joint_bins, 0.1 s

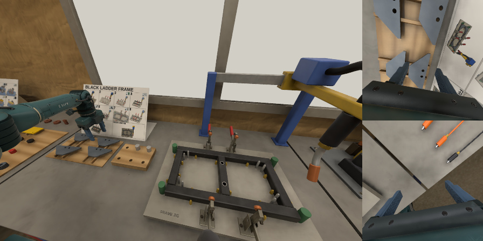R joints 103 126 -99 129 -95 96 -147, 192 -496 72, 1 0 -100, -50 -87 -1, 110. L joints 94 56 -106 47 -80 83 -103, 528 546 54, 0 0 -100, 100 -5 0, 67. Torso joints 376. Base. Camera 117 16 463, 83 16 -54, 19 -98 0

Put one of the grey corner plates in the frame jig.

128 128 128 128 128 128 128 255 128 128 128 128 128 128 128 154 128 129 141 128
